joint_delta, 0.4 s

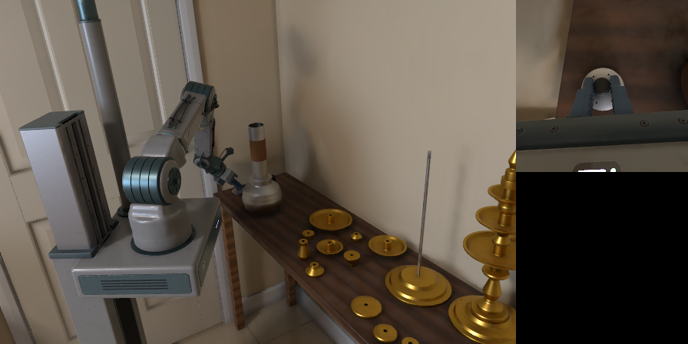R joints -80 69 17 82 83 -40 126, 152 669 35, 47 42 -78, 67 -74 0, 20. Torso joints 568. Base. Camera 416 -881 776, -10 91 -40, 99 8 -8

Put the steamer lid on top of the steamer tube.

R498474497515520503486488 B500500500
